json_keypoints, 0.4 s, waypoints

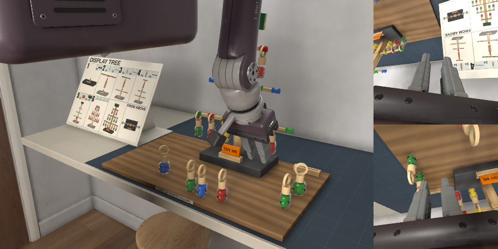R 411 -153 141, 50 -1 -87, 4 100 1, 21. L 436 383 327, 43 -24 -87, 48 88 -1, 21. Base. Camera -196 -438 432, 74 59 -32, 62 -78 -1
{"right": {"points": [352.0, -151.0, 244.8, 410.6, -173.4, 140.4, 412.4, -132.1, 140.8]}, "left": {"points": [384.4, 412.4, 431.1, 446.3, 401.4, 326.8, 426.4, 365.1, 327.1]}, "base": [0.0, 0.0, 0.000]}

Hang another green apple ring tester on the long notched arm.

{"right": {"points": [333.0, -195.3, 231.2, 390.6, -221.1, 127.0, 394.0, -179.9, 126.9]}, "left": {"points": [403.5, 406.8, 431.3, 466.2, 396.3, 327.4, 446.3, 360.0, 327.4]}, "base": [-0.1, 0.1, 0.000]}
